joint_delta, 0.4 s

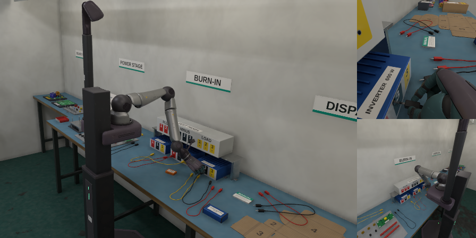R joints 0 86 -31 103 19 -35 94, 472 -297 36, 56 -4 -83, -8 -100 -1, 1, tips 14 35 124, 16 57 125, 7 45 63, -10 43 56, -22 42 51. Torso joints 856. Base. Camera -786 -1359 887, 66 69 -29, 73 -68 5

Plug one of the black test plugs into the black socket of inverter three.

R497500499489506511496499t504517494i503483493m500499500r500500500l500500500 B500500500
